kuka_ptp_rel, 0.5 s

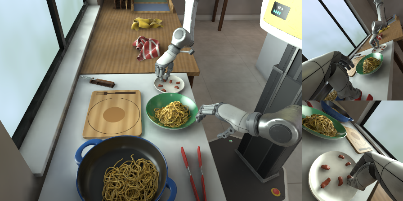R joints 0 77 -67 112 -30 -28 100, 356 -393 20, 1 -1 -100, 98 21 0, 2, tips 16 37 135, 17 63 136, 7 47 80, -11 43 71. L joints 12 55 -58 132 28 -25 9, 416 82 157, 18 -39 -90, -38 82 -43, 69, tips 12 -8 134, 25 -94 135, 6 -94 135, -12 -94 131. Torso joints 816. Base. Camera 816 466 705, -31 -69 -65, -92 40 2

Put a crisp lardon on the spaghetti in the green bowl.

R: PTP_REL {A1 1.64, A2 4.96, A3 -0.87, A4 7.58, A5 4.33, A6 -3.19, A7 -2.00}
R: GRIP(0.0)
R: SET_thumb({thumb_x 0.8, thumb_y 3.7, thumb_z -0.8})
R: SET_index({index_x 0.4, index_y -4.1, index_z -0.4})
R: SET_middle({middle_x 0.1, middle_y 0.2, middle_z -4.0})
R: SET_ring({ring_x 0.0, ring_y 0.1, ring_z -3.7})
